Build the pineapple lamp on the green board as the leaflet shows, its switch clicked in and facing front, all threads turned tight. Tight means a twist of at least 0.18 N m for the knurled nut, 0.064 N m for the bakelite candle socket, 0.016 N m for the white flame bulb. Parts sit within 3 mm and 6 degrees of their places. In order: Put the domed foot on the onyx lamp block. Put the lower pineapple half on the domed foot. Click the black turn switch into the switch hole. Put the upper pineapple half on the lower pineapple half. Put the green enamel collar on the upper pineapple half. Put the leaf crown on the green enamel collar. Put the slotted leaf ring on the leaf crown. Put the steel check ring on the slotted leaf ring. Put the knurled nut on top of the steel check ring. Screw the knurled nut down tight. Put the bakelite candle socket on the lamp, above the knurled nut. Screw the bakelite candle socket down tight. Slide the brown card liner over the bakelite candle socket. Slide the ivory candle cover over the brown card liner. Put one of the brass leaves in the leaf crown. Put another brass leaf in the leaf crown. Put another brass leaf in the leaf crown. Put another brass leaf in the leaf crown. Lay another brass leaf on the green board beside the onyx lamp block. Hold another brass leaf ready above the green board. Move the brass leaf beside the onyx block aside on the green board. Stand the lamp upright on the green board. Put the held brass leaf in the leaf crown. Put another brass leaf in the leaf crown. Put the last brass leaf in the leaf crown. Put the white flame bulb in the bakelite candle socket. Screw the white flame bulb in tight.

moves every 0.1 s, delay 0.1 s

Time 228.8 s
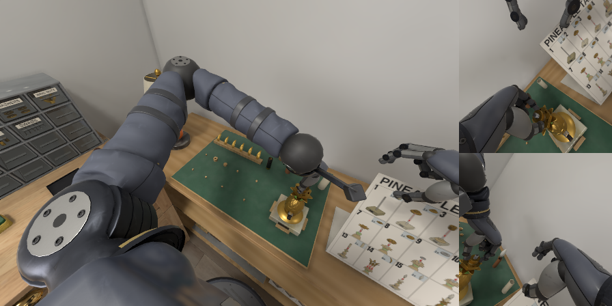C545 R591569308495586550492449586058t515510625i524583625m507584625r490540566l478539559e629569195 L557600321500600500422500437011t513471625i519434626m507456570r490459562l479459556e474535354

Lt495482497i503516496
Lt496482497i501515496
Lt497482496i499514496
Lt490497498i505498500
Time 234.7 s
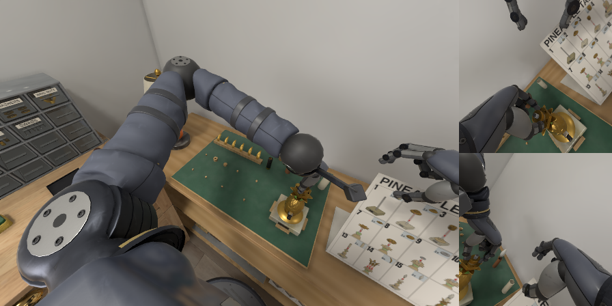C545 R591569308495586550492449586058t515510625i524583625m507584625r490540566l478539559e629569195 L557599321500600500422500437010t513471625i521435626m507456570r490459562l479459556e474535354

Lt496482497i501515496
Li499514496
Lt489496498i504499500
Lt488500498i506494501
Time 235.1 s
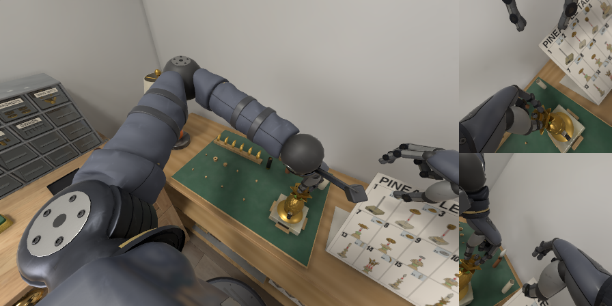C545 R591569308495586550492449586058t515510625i524583625m507584625r490540566l478539559e629569196 L557599320500600500422500438002t509467626i527444625m507456570r490459562l479459556e474535354

Li505493501
Lt499503499i499493500
Lt509508500i491492500
Lt515508500i485492500
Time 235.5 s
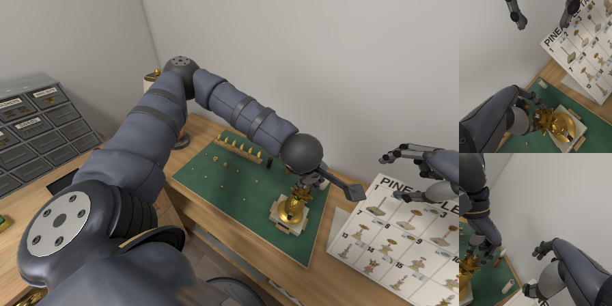C546 R591569308495586550492450586058t515510625i524583625m507584625r490540566l478539559e629569195 L557600321500600500422500437006t498468624i532437626m507456570r490459562l479459556e474535353

Lt515506500i486495500
Lt510499499i492502499
Lt504490498i498510498
Lt501485497i501515497
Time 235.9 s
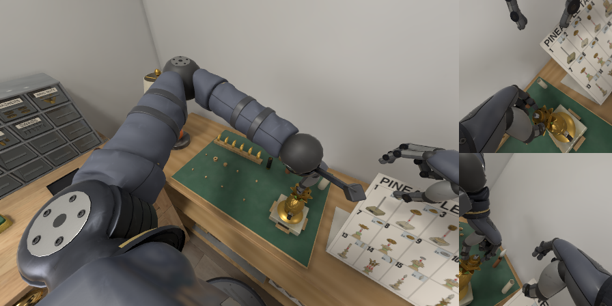C545 R591569308495586550492450586058t515510625i524583625m507584625r490540566l478539559e629569195 L557600321500600500422500437017t515475624i515430626m507456570r490459562l479459556e474535354

Lt498486497i502514497
Lt497487497
Lt497487497i504514497
Lt496486497i504514496
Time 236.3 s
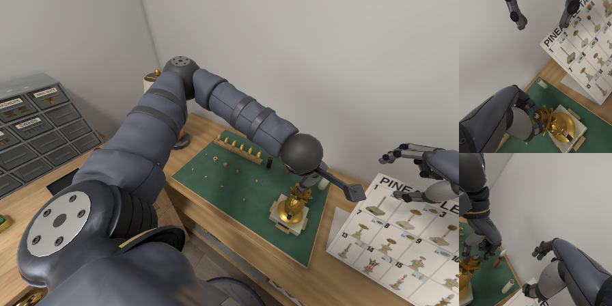C545 R591569308495586550492449586058t515510625i524583625m507584625r490540566l478539559e629569195 L557600321500600500422500437011t515471624i515434625m507456570r490459562l479459556e474535354

Lt495485497i505515496
Lt495483497i505515496
Lt495482497i504516496
Lt496482497i502516496
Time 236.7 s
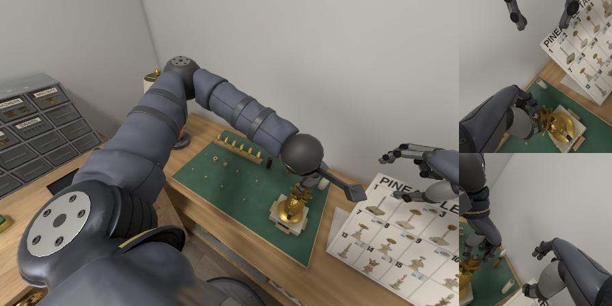C545 R591569308495586550492449586058t515510625i524583625m507584625r490540566l478539559e629569195 L557599321500600500422500437008t512470625i523437626m507456570r490459562l479459556e474535354

Lt497482497
Lt490496499i504500501
Lt488499498i505496501
Lt489500498i506494501
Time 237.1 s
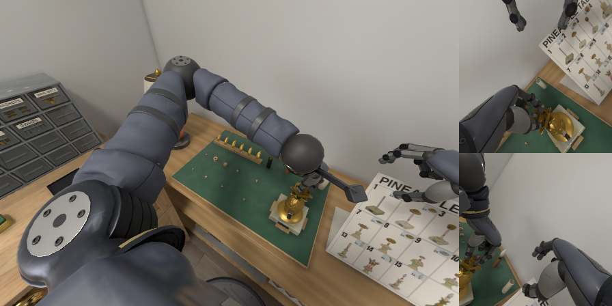C545 R591569308495586550492449586058t515510625i524583625m507584625r490540566l478539559e629569195 L557599320500600500422500438004t505468626i529443625m507456570r490459562l479459556e474535354

Lt497502499i501494500
Lt506506500i494492500
Lt514508500i487492500
Lt516507500i484494500
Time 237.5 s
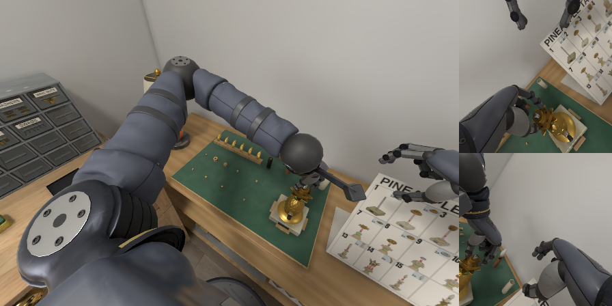C545 R591569308495586550492450586058t515510625i524583625m507584625r490540566l478539559e629569195 L557600321500600500422500437011t502471625i528434626m507456570r490459562l479459556e474535354

Lt512502499i489499499
Lt506494499i496507499
Lt502486498i501514498
Lt501485497i502515497
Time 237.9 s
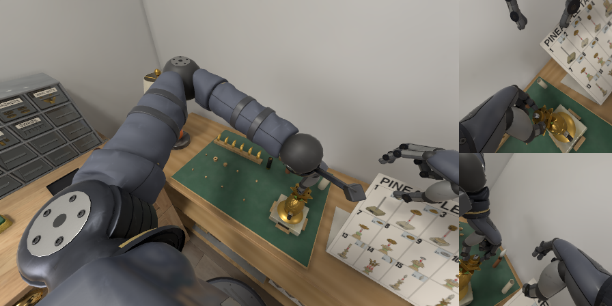C545 R591569308495586550492450586058t515510625i524583625m507584625r490540566l478539559e629569195 L557600321500600500422500437013t516473624i515433625m507456570r490459562l479459556e474535353

Lt497487497i502514497
Lt497487496i503514496
Lt496486496i504514496
Lt496485497i505515496
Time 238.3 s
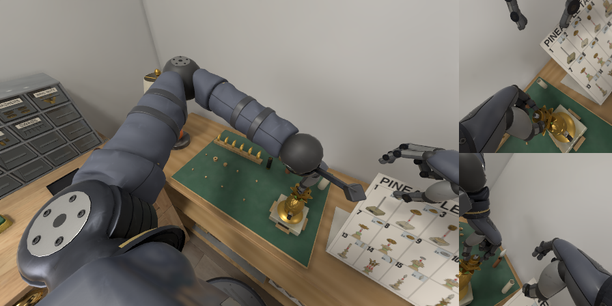C545 R591569308495586550492449586058t515510625i524583625m507584625r490540566l478539559e629569195 L557600321500600500422500437011t515471624i516434626m507456570r490459562l479459556e474535354

Lt495484497i505515496
Lt494483497i503516496
Lt495482497i502516496
Lt496482497
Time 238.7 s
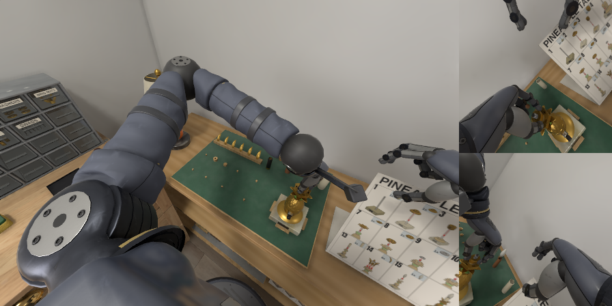C545 R591569308495586550492449586058t515510625i524583625m507584625r490540566l478539559e628569195 L557599320500600500422500437007t511470625i524439626m507456570r490459562l479459556e474535354

Li499513496
Lt489497498i504497500
Lt487501498i506494501
L500502505t490502498i505492501
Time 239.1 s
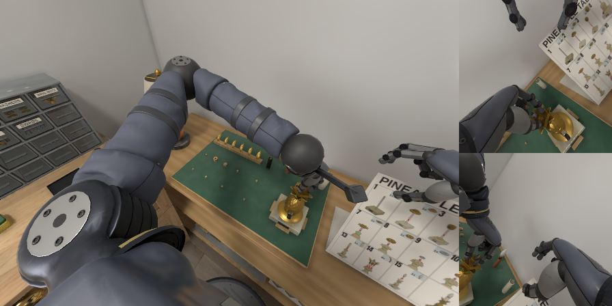C545 R591569308495586550492449586058t515510625i524583625m507584625r490540566l478539559e629569195 L557599320500600500422500438002t504467625i529443625m507456570r490459562l479459556e474535354

Lt501504499i498492500
Lt511508500i490491500
Lt516508500i484493500
Lt514504500i487497500
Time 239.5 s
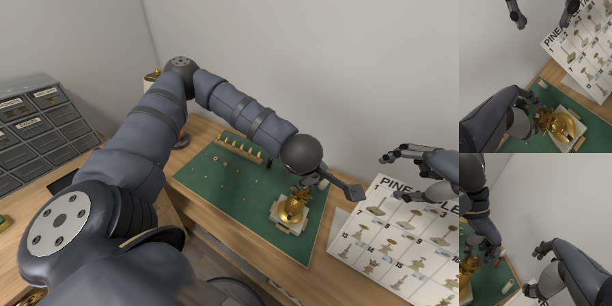C545 R591569308495586550492450586058t515510625i524583625m507584625r490540566l478539559e629569195 L557600321500600500422500437013t506472624i525432626m507456570r490459562l479459556e474535354

Lt508497499i493504499
Lt503489498i499511498
Lt501485497i501515497
Lt497486497i502514497
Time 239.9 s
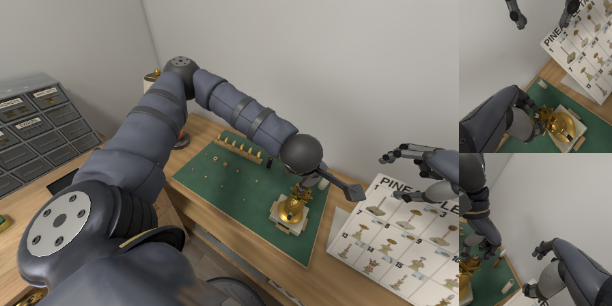C545 R591569308495586550492450586058t515510625i524583625m507584625r490540566l478539559e629569195 L557600321500600500422500437012t516472624i515434625m507456570r490459562l479459556e474535353

Li503514497
Lt497487497i504514497
Lt496486497i504515496
Lt495484497i505515496
Lt495483497i505516496
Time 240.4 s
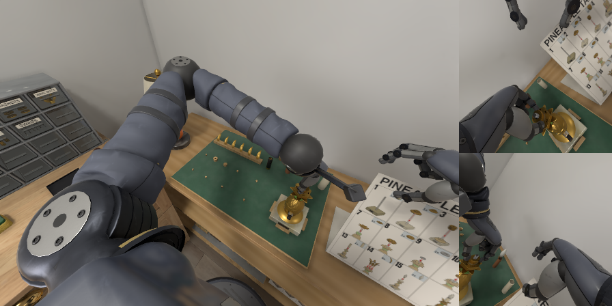C545 R591569308495586550492450586058t515510625i524583625m507584625r490540566l478539559e629569195 L557600321500600500422500437011t515471625i518434626m507456570r490459562l479459556e474535354

Lt495482497
Lt496482497i501515496
Li499514496
Lt489496498i504500500
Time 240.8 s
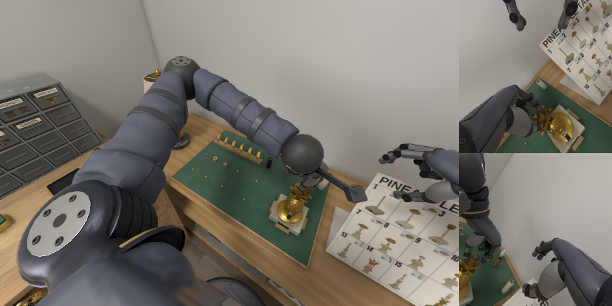C545 R591569308495586550492449586058t515510625i524583625m507584625r490540566l478539559e629569196 L557599320500600500422500438005t510468626i526441625m507456570r490459562l479459556e474535354

Lt488499499i506496501
Lt489501498i506494501
Lt498502499i500493500
Lt507507500i492492500
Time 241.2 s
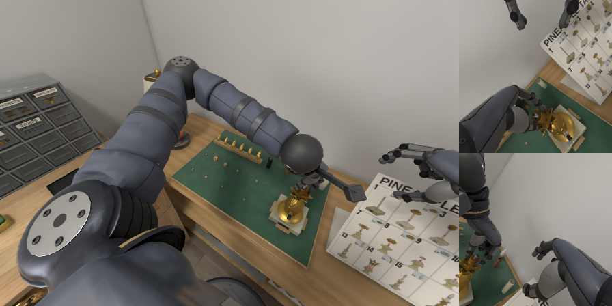C545 R591569308495586550492450586058t515510625i524583625m507584625r490540566l478539559e629569195 L557600321500600500422500437004t498467625i532440626m507456570r490459562l479459556e474535353

Lt515509500i486492500
Lt516507500i485494500
Lt511500499i491501500
Lt505492498i497509499
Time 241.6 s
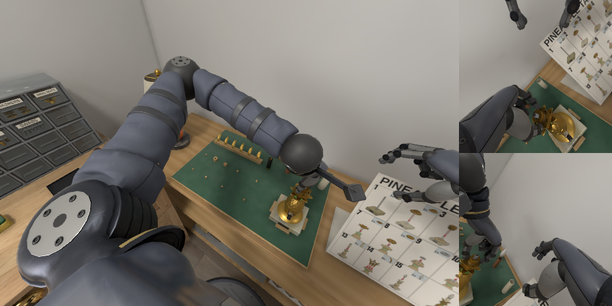C545 R591569308495586550492449586058t515510625i524583625m507584625r490540566l478539559e629569195 L557600321500600500422500437017t512475625i519430626m507456570r490459562l479459556e474535354

Lt501485497i501515497
Lt497486497i502515497
Lt497487497
Lt497487497i503514496
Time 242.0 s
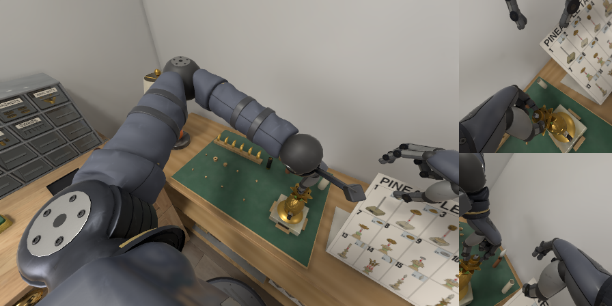C545 R591569308495586550492449586058t515510625i524583625m507584625r490540566l478539559e629569195 L557600321500600500422500437011t515471624i515434626m507456570r490459562l479459556e474535354

Lt496486497i504514496
Lt496485497i505515496
Lt495484497i505515496
Lt494483497i504516496
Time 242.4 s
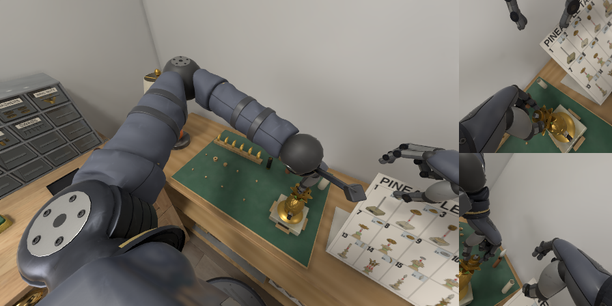C545 R591569308495586550492449586058t515510625i524583625m507584625r490540566l478539559e629569195 L557600321500600500422500437010t514471625i520435626m507456570r490459562l479459556e474535354

Lt495482497i503516496
Lt496482497i501515496
Lt490495499i504501500
Lt488499499i504496501
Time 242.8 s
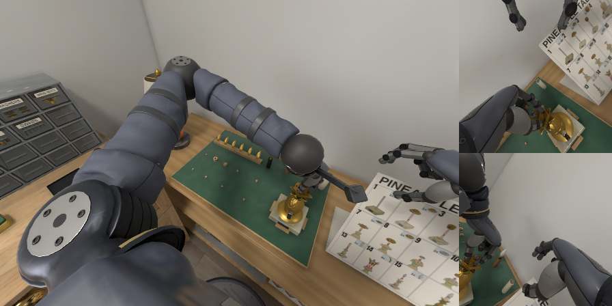C545 R591569308495586550492449586058t515510625i524583625m507584625r490540566l478539559e629569196 L557599320500600500422500438001t509466626i527445625m507456570r490459562l479459556e474535354

Lt489501498i506494501
Lt496501498i502494500
Lt505506500i496493500
Lt512509500i488491500
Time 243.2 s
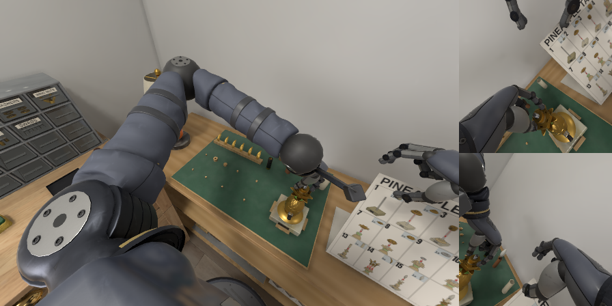C546 R591569308495586550492450586058t515510625i524583625m507584625r490540566l478539559e629569195 L557600321500600500422500437006t498468624i532437626m507456570r490459562l479459556e474535353

Lt516508500i484493500
Lt513503500i488498500
Lt507495499i494506499
Lt503487498i500513498
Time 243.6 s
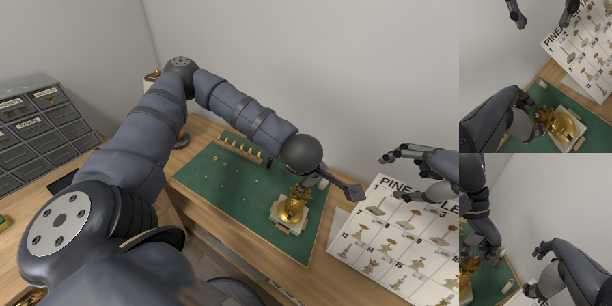C545 R591569308495586550492450586058t515510625i524583625m507584625r490540566l478539559e629569195 L557600321500600500422500437017t515475625i515430626m507456570r490459562l479459556e474535354

Lt501484497i502516497
Lt497487497
Lt497487496i503514496
Lt496486496i504514496
Li505515496
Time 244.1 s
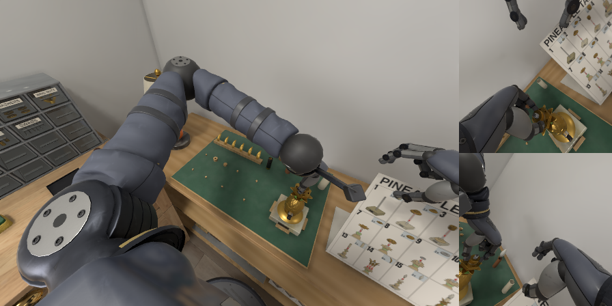C545 R591569308495586550492449586058t515510625i524583625m507584625r490540566l478539559e629569195 L557600321500600500422500437011t515471625i515434626m507456570r490459562l479459556e474535354

Lt495484497i505515496
Lt495483497i505516496
Lt495482497i503516496
Lt496482497i501515496
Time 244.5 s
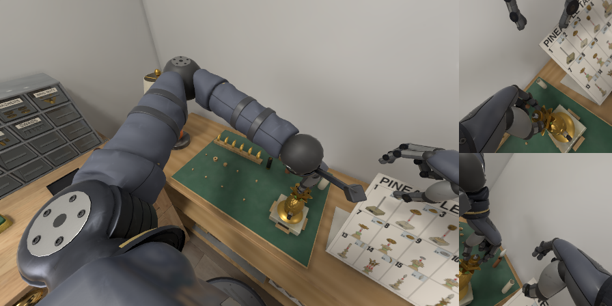C545 R591569308495586550492449586058t515510625i524583625m507584625r490540566l478539559e628569195 L557600320500600500422500437009t512470625i523437626m507456570r490459562l479459556e474535354

Li499513496
Lt489497499i504498501
Lt488501499i506494501
Lt490502498i505492501
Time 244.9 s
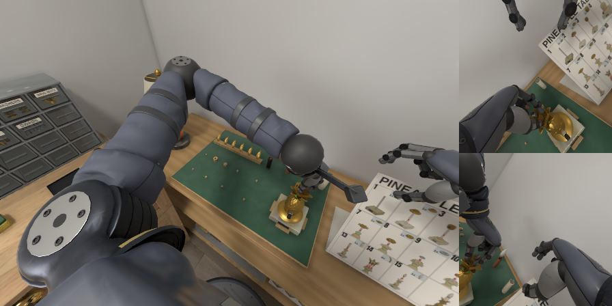C545 R591569308495586550492449586058t515510625i524583625m507584625r490540566l478539559e629569196 L557599320500600500422500438001t507466626i528445625m507456570r490459562l479459556e474535354

Lt500503499i499492500
Lt509508500i491491500
Lt515508500i485492500
Lt515506500i486496500
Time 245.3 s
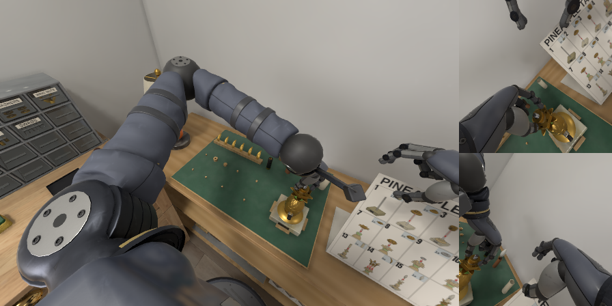C545 R591569308495586550492450586058t515510625i524583625m507584625r490540566l478539559e629569195 L557600321500600500422500437010t502470625i528434626m507456570r490459562l479459556e474535353

Lt509499499i492503500
Lt504490498i498511498
Lt501485497i501515497
Lt498486497i502514497
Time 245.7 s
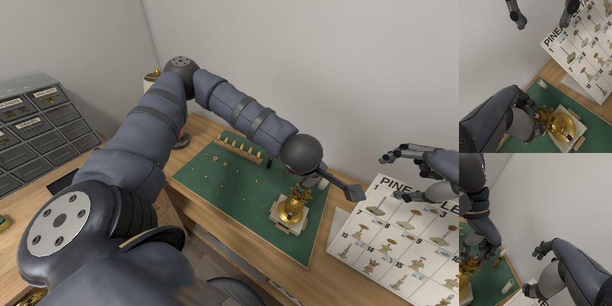C545 R591569308495586550492450586058t515510625i524583625m507584625r490540566l478539559e629569195 L557600321500600500422500437015t516474624i515432626m507456570r490459562l479459556e474535353

hold
Lt497487496i503514496
Lt496486497i504515496
Lt495485497i505515496
Lt495483497i506515496
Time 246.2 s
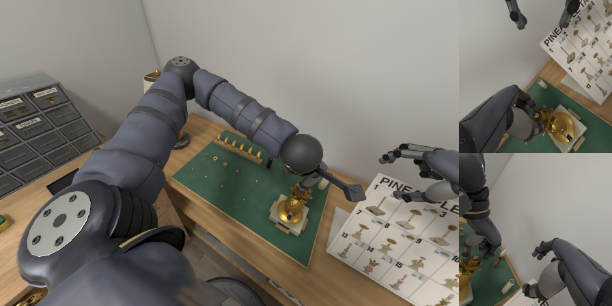C545 R591569308495586550492450586058t515510625i524583625m507584625r490540566l478539559e629569195 L557600321500600500422500437011t514471624i517434626m507456570r490459562l479459556e474535354

Lt495482497i505516496
Lt495482497i502516496
Lt496482497i499514496
Lt490496499i503500501
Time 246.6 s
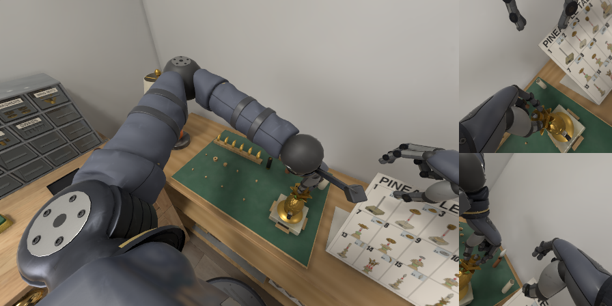C545 R591569308495586550492449586058t515510625i524583625m507584625r490540566l478539559e629569196 L557599320500600500422500438004t510468626i526441625m507456570r490459562l479459556e474535354

Lt488499499i505496501
Lt489501498i506494500
L500501503t498502499i502494500
Lt506507500i494492500
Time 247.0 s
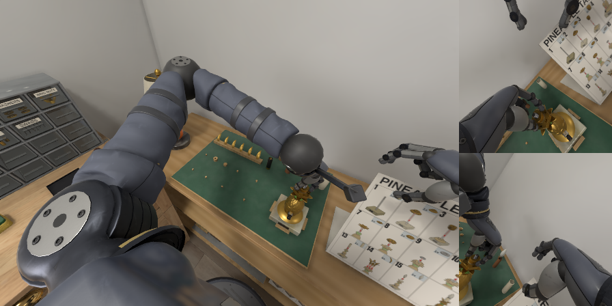C545 R591569308495586550492450586058t515510625i524583625m507584625r490540566l478539559e629569195 L557600321500600500422500437004t498467625i531440626m507456570r490459562l479459556e474535353

Lt514509500i487491500
Lt516507500i484494500
Lt512501499i489499500
Lt506493498i496507499
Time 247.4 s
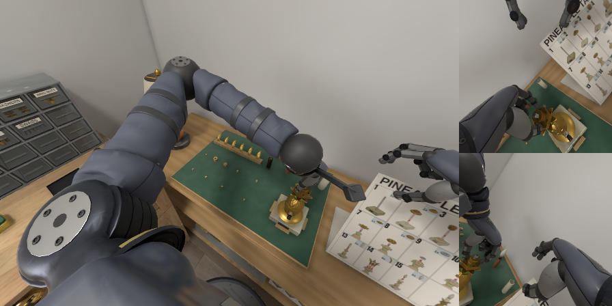C545 R591569308495586550492449586058t515510625i524583625m507584625r490540566l478539559e629569195 L557600321500600500422500437017t510475625i519430626m507456570r490459562l479459556e474535354

Lt502487497i501514497
Lt501485497i502515497
Lt497487497i502514497
Lt497487497i503514497
Lt496486497i504514496
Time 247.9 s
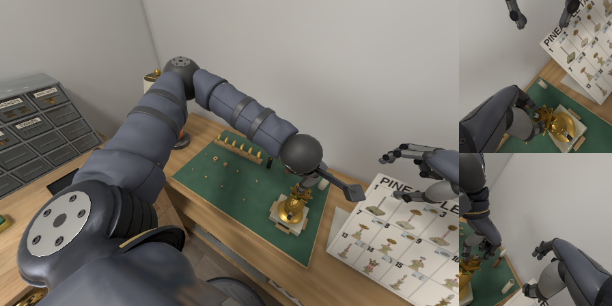C545 R591569308495586550492450586058t515510625i524583625m507584625r490540566l478539559e629569195 L557600321500600500422500437011t515471624i515434626m507456570r490459562l479459556e474535354

Lt496485497i505515496
Lt495484497i505515496
Lt495483497i504516496
Lt495482497i502516496
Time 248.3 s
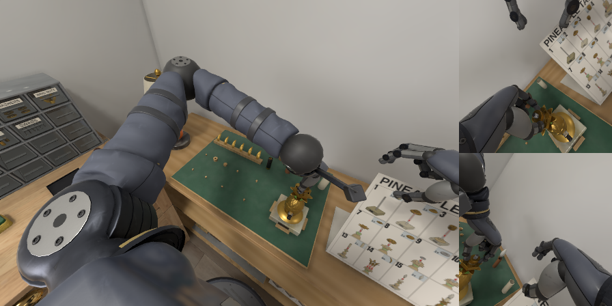C545 R591569308495586550492449586058t515510625i524583625m507584625r490540566l478539559e629569195 L557600321500600500422500437010t513471625i521435626m507456570r490459562l479459556e474535354

Lt496482497i501515496
Li499513496
Lt489498498i504498500
Lt487501498i506493501
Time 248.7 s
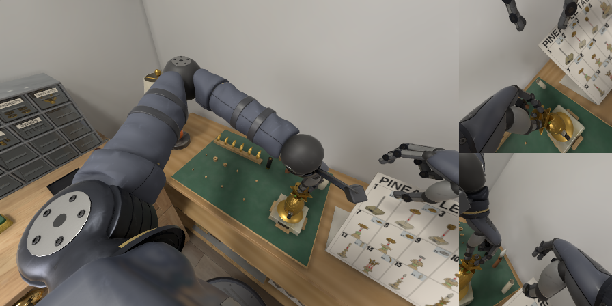C545 R591569308495586550492449586058t515510625i524583625m507584625r490540566l478539559e629569196 L557599320500600500422500438000t509466626i527445625m507456570r490459562l479459556e474535354

Lt490502498i505492501
Lt501504500i498492501
Lt511508500i490491500
Lt516508500i484493500
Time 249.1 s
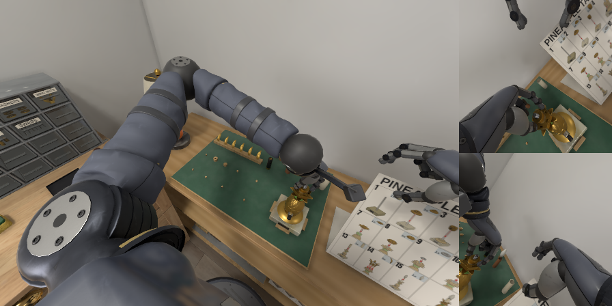C546 R591569308495586550492450586058t515510625i524583625m507584625r490540566l478539559e629569195 L557600321500600500422500437007t498468624i531437626m507456570r490459562l479459556e474535353

Lt514504500i487497500
Lt508497499i493504499
Lt503489498i499512498
Lt502485497i502516497
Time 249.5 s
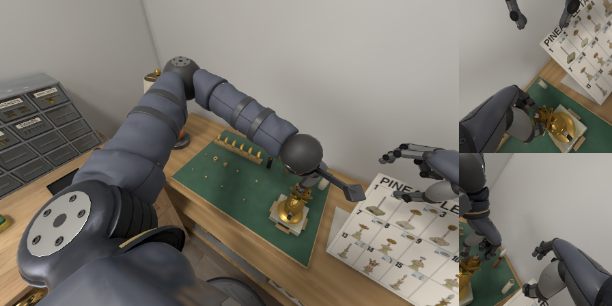C545 R591569308495586550492450586058t515510625i524583625m507584625r490540566l478539559e629569195 L557600321500600500422500437016t515474624i515431626m507456570r490459562l479459556e474535354

Lt498486497i502514497
hold
Lt497486496i504514496
Lt496485496
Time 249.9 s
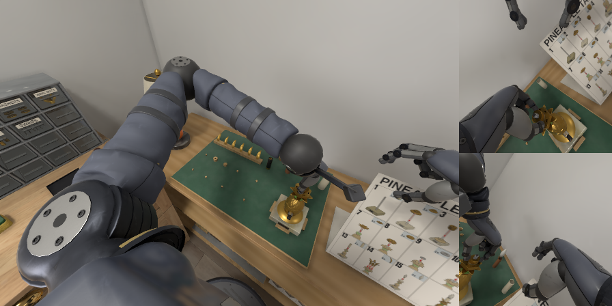C545 R591569308495586550492449586058t515510625i524583625m507584625r490540566l478539559e629569195 L557600321500600500422500437011t515471624i515434626m507456570r490459562l479459556e474535354

Lt495484497i505515496
Lt495483497i505516496
Lt495482497i504516496
Lt496482497i502516496
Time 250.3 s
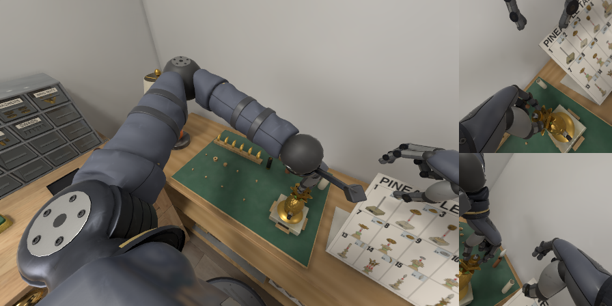C545 R591569308495586550492449586058t515510625i524583625m507584625r490540566l478539559e629569195 L557600320500600500422500437008t512470625i524438626m507456570r490459562l479459556e474535354

Lt497482497i499514496
Lt490496499i504499501
Lt488500498i505494501
Lt489501498i505493501
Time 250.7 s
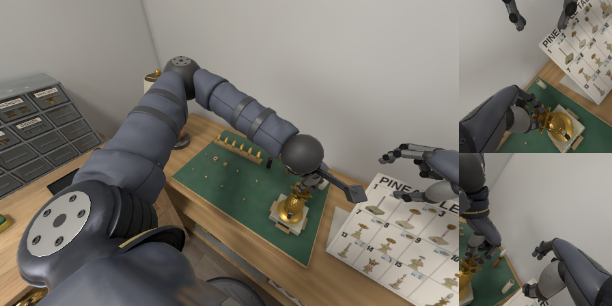C545 R591569308495586550492449586058t515510625i524583625m507584625r490540566l478539559e629569195 L557600320500600500422500438002t504467626i529443625m507456570r490459562l479459556e474535354

Lt498503499i500493500
Lt508508500i493492500
Lt515509500i486492500
Lt516506500i485495500
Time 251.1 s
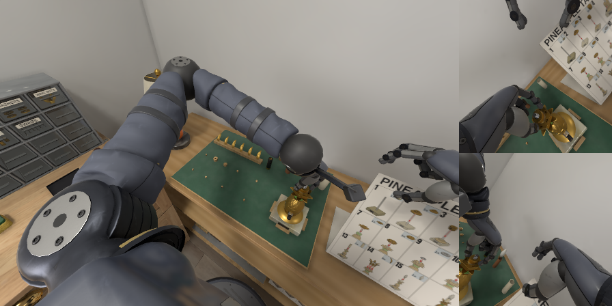C545 R591569308495586550492450586058t515510625i524583625m507584625r490540566l478539559e629569195 L557600321500600500422500437012t503472625i527433626m507456570r490459562l479459556e474535354

Lt511500499i491501499
Lt505492499i497509499
Lt501486497i501514497
Lt498486497i502515497
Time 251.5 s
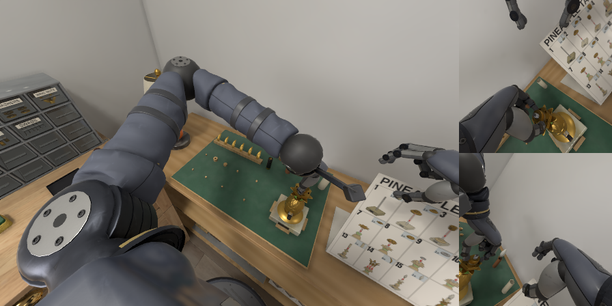C545 R591569308495586550492450586058t515510625i524583625m507584625r490540566l478539559e629569195 L557600321500600500422500437012t516472624i515433625m507456570r490459562l479459556e474535353

Lt497487497
Lt497487497i503514497
Lt496486497i504514496
Lt496485497i505515496
Lt495484497i505515496
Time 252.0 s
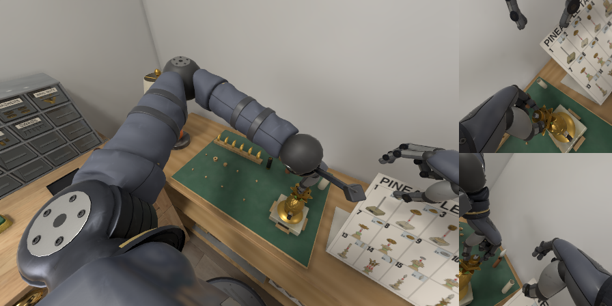C545 R591569308495586550492449586058t515510625i524583625m507584625r490540566l478539559e629569195 L557600321500600500422500437011t514471625i517434626m507456570r490459562l479459556e474535354

Lt494483497i504516496
Lt495482497i502516496
Lt496482497i501515496
Lt490495498i505501500
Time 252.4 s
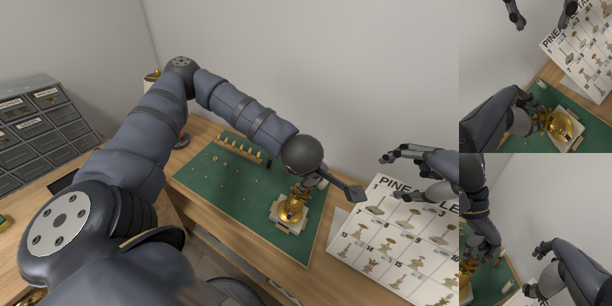C545 R591569308495586550492449586058t515510625i524583625m507584625r490540566l478539559e629569196 L557600320500600500422500438005t510469626i526441625m507456570r490459562l479459556e474535354

Lt489498498i505497500
Lt488501498i506494501
Lt495501499i502494500
Lt504506500i495493500
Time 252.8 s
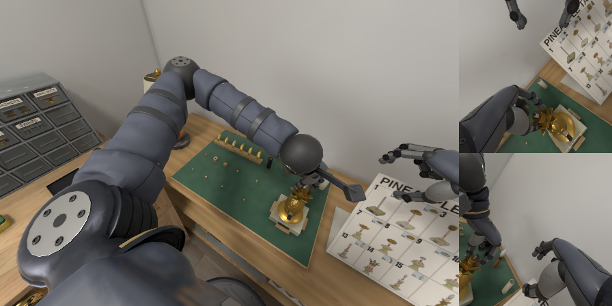C546 R591569308495586550492450586058t515510625i524583625m507584625r490540566l478539559e629569195 L557600321500600500422500437004t498467624i532439626m507456570r490459562l479459556e474535353

Lt513508500i488492500
Lt517507500i485493500
Lt513503500i488498500
Lt506495499i494505499
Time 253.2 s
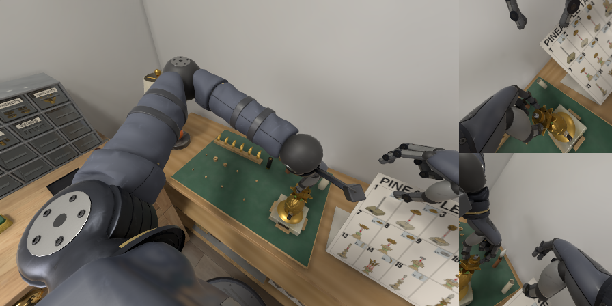C545 R591569308495586550492449586058t515510625i524583625m507584625r490540566l478539559e629569195 L557600321500600500422500437017t512475624i518430626m507456570r490459562l479459556e474535354

Lt502488498i499513498
Lt501485497i502515497
Lt498487497i503514497
Lt497487497
Lt497486496i504514496
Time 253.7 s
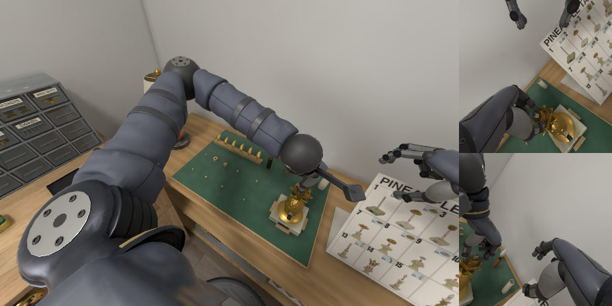C545 R591569308495586550492449586058t515510625i524583625m507584625r490540566l478539559e629569195 L557600321500600500422500437011t515471624i515434626m507456570r490459562l479459556e474535354

Lt496485496i504515496
Lt495484497i504515496
Lt495483497i504516496
Lt495482497i503516496
